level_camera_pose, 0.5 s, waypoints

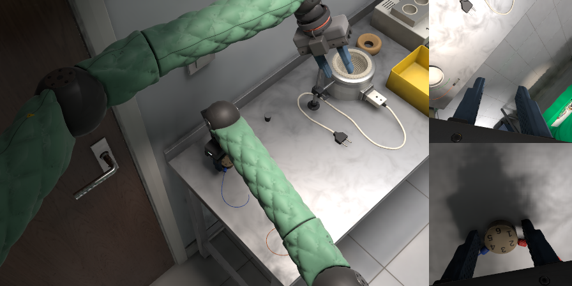R -35 1175 679, 1 100 0, 67 0 74, 54. L 232 825 703, 46 85 -27, 82 -52 -23, 40. Camera 1190, -5 85 53, 100 6 0
R491794420501600500567500574054 L558706426546585473582448477040

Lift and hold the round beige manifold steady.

R491788420500600500561500579054
